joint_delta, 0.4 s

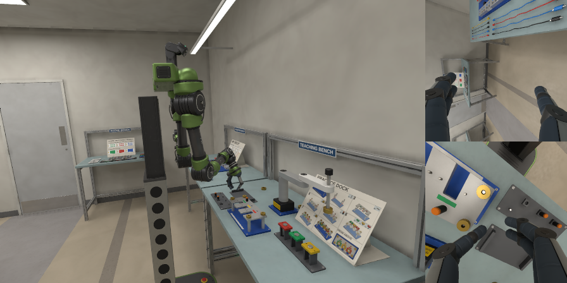R joints -49 7 93 -37 -104 -88, 393 58 968, -5 5 -100, -63 77 7, 30, tips 0 -24 145, 12 23 147, -12 23 146. L joints 88 -12 135 0 -108 0, 94 632 1133, 3 81 -58, -2 -58 -82, 126, tips 0 75 145, 12 -74 147, -12 -74 147. Torso joints 801. Base. Camera -92 -1285 1522, 25 96 -16, 96 -26 -6

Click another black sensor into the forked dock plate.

R367581317527502674501t500500500i500500500m500500500 B500500500
